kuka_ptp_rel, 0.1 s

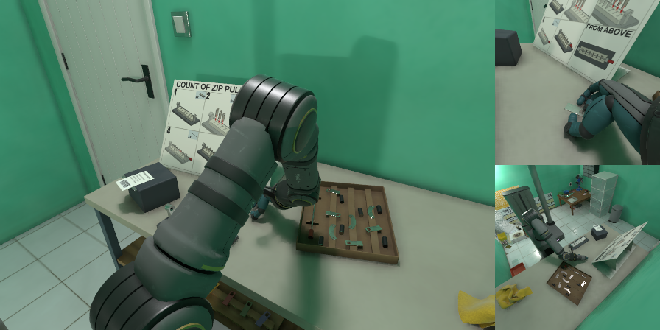R joints 12 43 18 104 69 38 -79, 488 179 -1, -32 51 -80, 85 53 0, 12, tips 14 22 90, 14 57 92, 5 37 62. Torso joints 505. Base. Camera -45 -219 507, 70 53 -48, 58 -81 -5

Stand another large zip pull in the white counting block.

PTP_REL {A1 -0.04, A2 0.11, A3 0.01, A4 -0.08, A5 0.00, A6 -0.05, A7 0.00}
GRIP(10.5)
SET_thumb({thumb_x 0.2, thumb_y 2.7, thumb_z -0.1})
SET_index({index_x 0.1, index_y -2.6, index_z -0.1})
